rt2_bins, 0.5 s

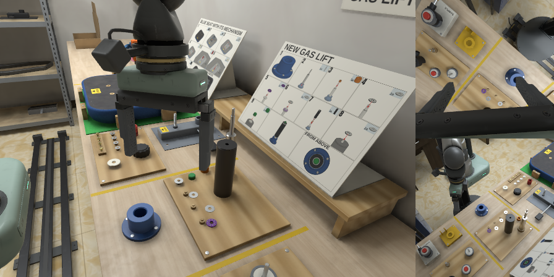R 409 -263 1042, -3 -13 -99, -70 71 -7, 110. Camera 314 -577 1257, 40 77 -50, 90 -44 4

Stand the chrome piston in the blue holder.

0 177 200 104 100 163 177 53
